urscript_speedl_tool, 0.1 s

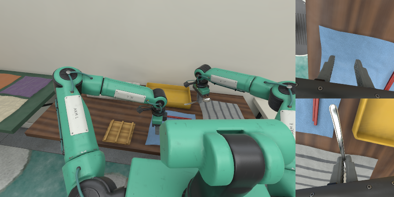R 350 604 758, 15 99 4, -27 0 96, 6. L 77 638 547, 6 100 -1, 16 0 99, 42. Base. Camera 698, 2 62 78, 100 -4 0

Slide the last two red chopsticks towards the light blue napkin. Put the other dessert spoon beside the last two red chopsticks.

speedl(in_tool([0.164, -0.021, 0.004, 0.06, 0.02, 0.32]), a=5) # right
rq_move(242) # right
speedl(in_tool([0.088, -0.119, 0.020, -0.02, -0.08, -0.01]), a=5) # left
rq_move(157) # left
set_base([0.000, 0.000, 0.00])
